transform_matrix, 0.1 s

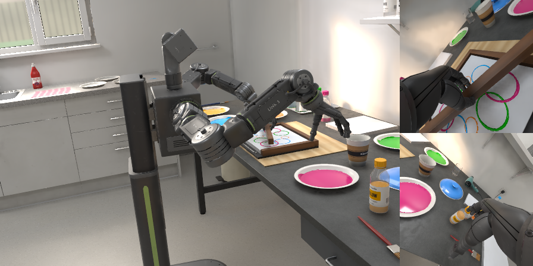R 442 -468 253, 0 0 -100, 100 0 0, 81, tips 13 -10 103, 18 89 104, 3 90 105, -11 90 102, -24 88 86. L 480 202 90, 0 -1 -100, -96 28 0, 18, tips 13 -24 104, 20 -54 105, 5 -54 105, -8 -36 47, -18 -35 43. Base. Camera -93 -1536 645, 14 95 -29, 98 -17 -9
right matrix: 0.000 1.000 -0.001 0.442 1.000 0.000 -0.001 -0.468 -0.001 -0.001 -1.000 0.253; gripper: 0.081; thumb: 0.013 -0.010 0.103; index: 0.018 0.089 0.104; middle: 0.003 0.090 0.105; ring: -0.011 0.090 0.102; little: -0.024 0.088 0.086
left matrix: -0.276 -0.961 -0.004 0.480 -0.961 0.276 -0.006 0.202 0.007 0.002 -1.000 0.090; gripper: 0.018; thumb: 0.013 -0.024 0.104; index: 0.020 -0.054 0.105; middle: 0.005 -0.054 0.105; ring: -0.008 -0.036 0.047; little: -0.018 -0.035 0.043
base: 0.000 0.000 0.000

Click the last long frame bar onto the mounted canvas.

right matrix: 0.000 1.000 -0.002 0.443 1.000 0.000 0.000 -0.469 0.000 -0.002 -1.000 0.252
left matrix: -0.276 -0.961 -0.005 0.481 -0.961 0.276 -0.004 0.201 0.005 0.003 -1.000 0.090; gripper: 0.003; thumb: 0.013 -0.035 0.101; index: 0.019 -0.050 0.103; middle: 0.005 -0.047 0.103; ring: -0.008 -0.035 0.048
base: -0.011 -0.042 0.109
